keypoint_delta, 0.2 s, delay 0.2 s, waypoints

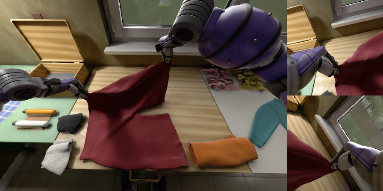R 106 249 397, 23 96 18, -31 -10 94, 0, tips 15 39 125, 21 52 126, 3 52 126, -13 48 122. L -289 380 292, 34 94 1, 20 -7 -98, 0, tips 15 -38 125, 23 -51 126, 3 -50 126, -13 -47 122. Base. Head 0 53. Camera 1296, 0 80 61, 100 0 0

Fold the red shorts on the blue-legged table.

R501499498500500500499500500t502524490i499486494m502493496r500500500 L501498497500500496498501505t503476490i497514494m501508496r500500500 B429486500 E500497
